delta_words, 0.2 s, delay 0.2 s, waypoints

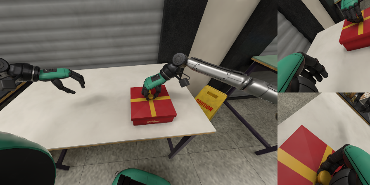R 48 364 327, -3 100 3, -100 -3 -7, 13, tips 15 30 124, 21 59 126, 4 57 125, -13 52 121, -27 54 109. L -309 292 332, 21 97 14, -77 25 -58, 34, tips 15 -22 125, 21 -71 125, 4 -71 125, -12 -71 122, -28 -73 109. Base. Head 15 37. Camera 1283, -3 70 71, 100 4 0

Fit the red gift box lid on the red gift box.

R down 1 tipaway 0 open 3t500499500i500501500m500501500r500501500l500501500 L away 1 tipaway 0 open 1t500500500i500500500m500500500r500500499l500500500 B500500500
